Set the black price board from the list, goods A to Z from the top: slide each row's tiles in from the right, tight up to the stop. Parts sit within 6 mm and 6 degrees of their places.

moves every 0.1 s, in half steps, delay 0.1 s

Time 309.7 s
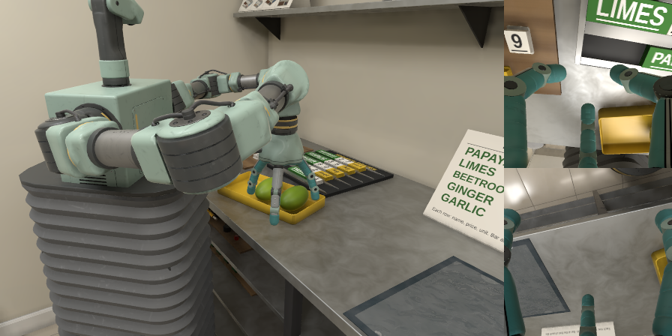C521 R512585424500600500519500598142t500418647i571541647m429541647e481537362 L513602596499600502596501474054t500535646i530483646m470483647e446554614

L406500629499448498500
L408504628500448500500
L406506629500450500500e415508501
L406508629500450500500e422494498
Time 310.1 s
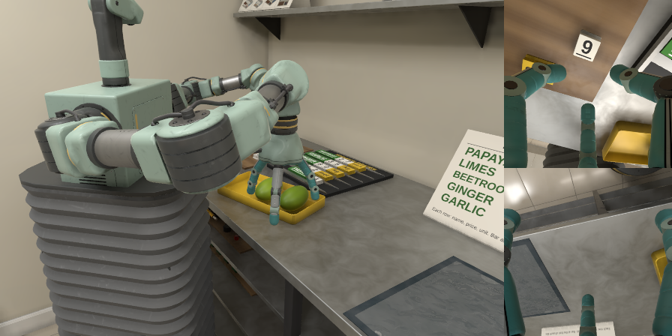C521 R512585424500600500519500598142t500418647i571541647m429541647e481537362 L499603616500600500600500501054t500535646i530483646m470483647e432559615

L406510629500450500500
L408514628502448499500
L411518629503448501500
L411522629503448501500
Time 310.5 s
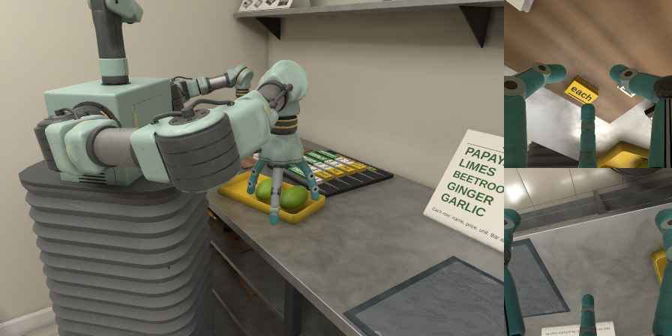C521 R512585424500600500519500598142t500418647i571541647m429541647e481537362 L481606642500600499593500536054t500535646i530483646m470483647e418559614

L415526623502452499500
L428530603502460499500
L448530576502470499500
L474520542
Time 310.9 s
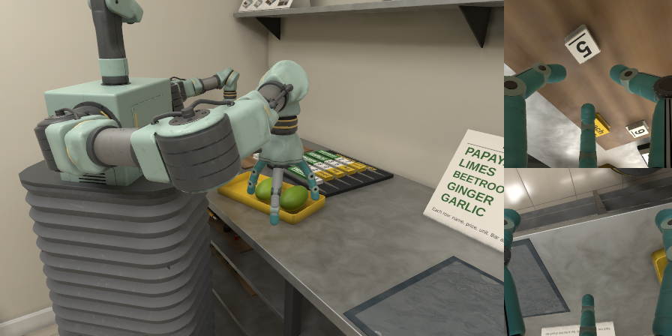C521 R512585424500600500519500598142t500418647i571541647m429541647e481537362 L468611662500600499581500559054t500535646i530483646m470483647e417559614

L489508517
hold
hold
hold
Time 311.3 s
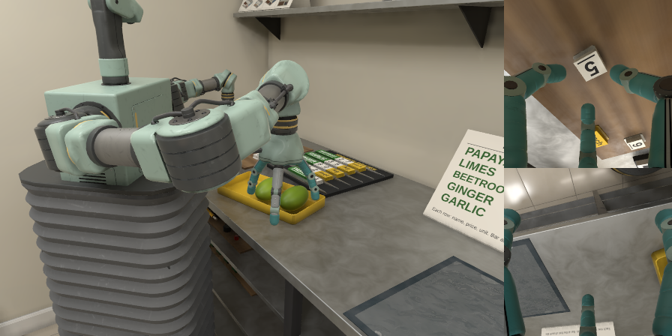C521 R512585424500600500519500598142t500418647i571541647m429541647e481537362 L467612664500600500579500561054t500535646i530483646m470483647e418559614

L498518501500498500500
L499540503
L501554502
L501552502
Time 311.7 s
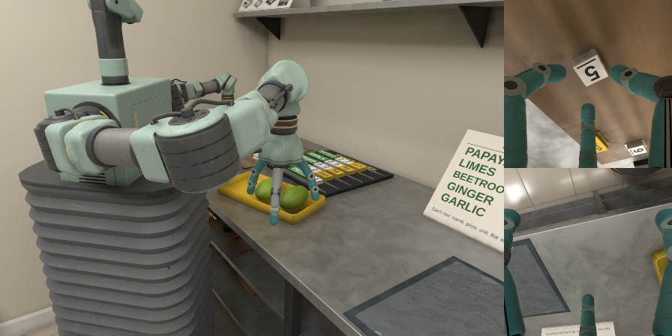C521 R512585424500600500519500598142t500418647i571541647m429541647e481537362 L467618664500600500579500562054t500535646i530483646m470483647e418562614

L500540500
L497528499
L497512497
hold
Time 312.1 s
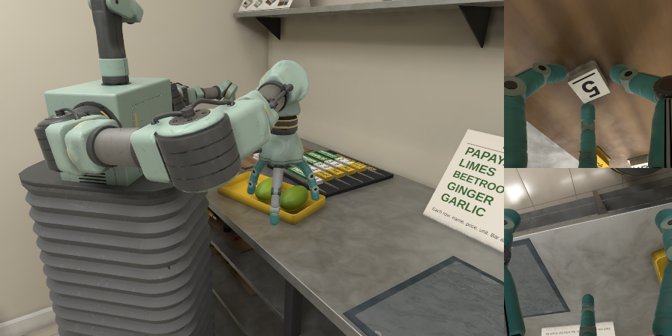C521 R512585424500600500519500598142t500418647i571541647m429541647e481537362 L468624665500600500579500562054t500535646i530483646m470483647e419564614

L497498499
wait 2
Lt500497500i497502500m503502500
Lt500489500i490506500m510506500
hold
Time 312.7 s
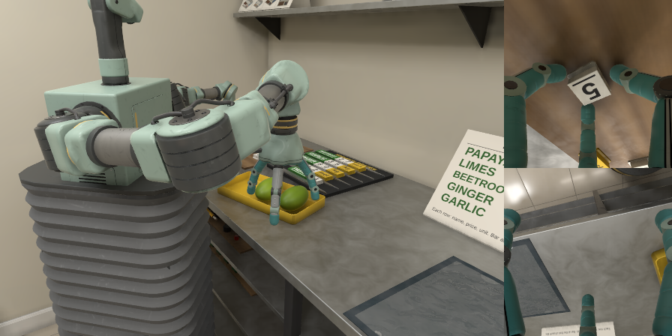C521 R512585424500600500519500598142t500418647i571541647m429541647e481537362 L468625665500600500579500562050t500533646i529484646m471484647e419564613

Lt500498500i497502499m503502499
Lt500498498i494503497m506503497
Lt500494497i490505495m510505495
L497494497
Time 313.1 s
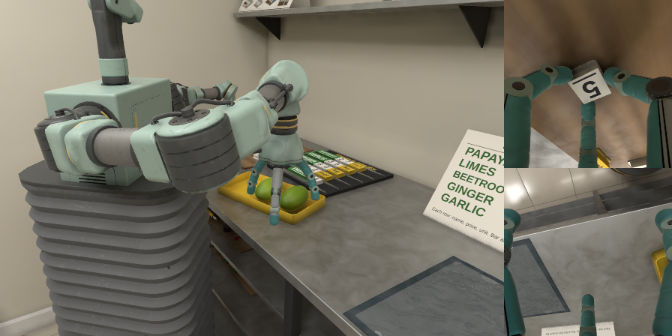C521 R512585424500600500519500598142t500418647i571541647m429541647e481537362 L468625665500600500579500562039t500528646i524487646m476487646e419564613

L497480497m511505496e505502502
L499462496
L507438484500496500500
L517418467500492500500
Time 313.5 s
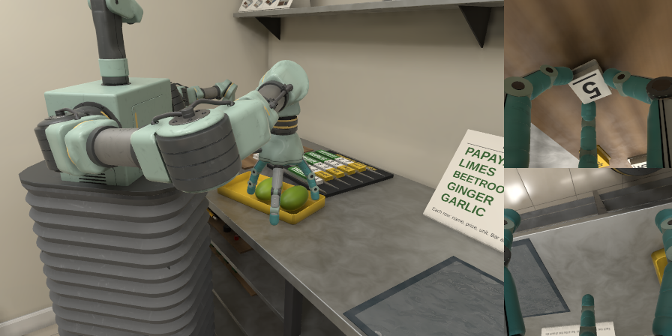C521 R512585424500600500519500598142t500418647i571541647m429541647e481537362 L468621665500600500579500562039t500527645i524487646m476487646e418563614

L539412435500482500500
L559418408500474500500
L575436385500466500500
L581450376500464500500e521476505
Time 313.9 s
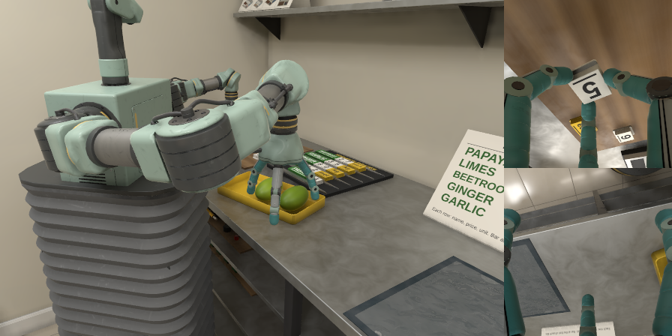C521 R512585424500600500519500598142t500418647i571541647m429541647e481537362 L475607653500600500571500570039t500527645i524487646m476487646e417558614

L585464370500462500500e536482505
L585472370498462501500e552488506
L586478368497462499500e566502504
L586484368497462499500e578506502
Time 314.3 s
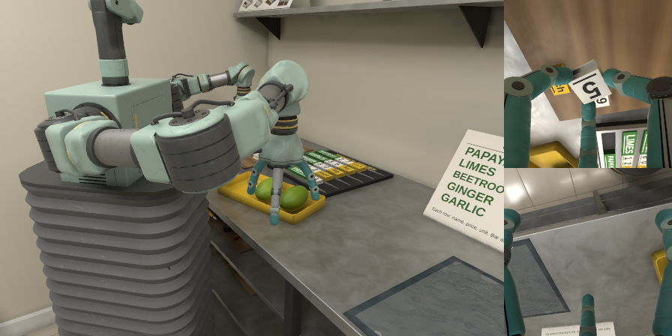C521 R512585424500600500519500598142t500418647i571541647m429541647e481537362 L488602634500600501556499583039t500527645i524487646m476487646e422556615

L588486367497462499500i490503497m511504496
L587490370498462501500
L587494370500462500500
L587496370500462500500
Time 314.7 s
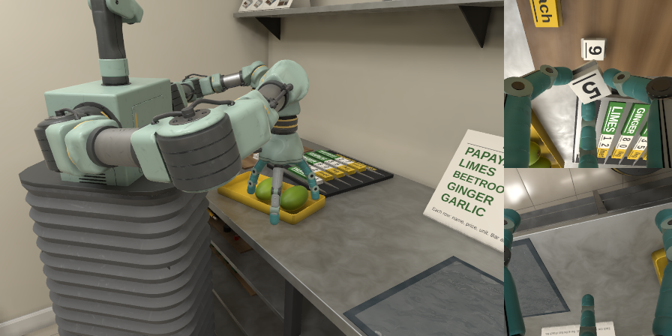C521 R512585424500600500519500598142t500418647i571541647m429541647e481537362 L506600608499600500533500594039t500527645i524487646m476487646e440555615

L586498368499462498500
L586498368499460498500
L584502369499460498500
L585504370497460499500
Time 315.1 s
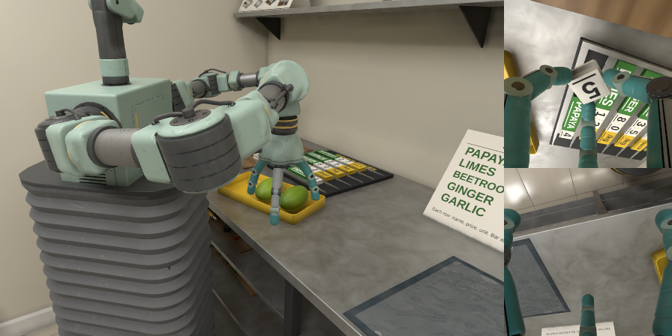C521 R512585424500600500519500598142t500418647i571541647m429541647e481537362 L522600585499600501510499599039t500526645i524487646m476487646e459548610

L587508370497462499500
L587508370497462499500e622474433
L587512370499462498500e620480423
L585512370499462498500
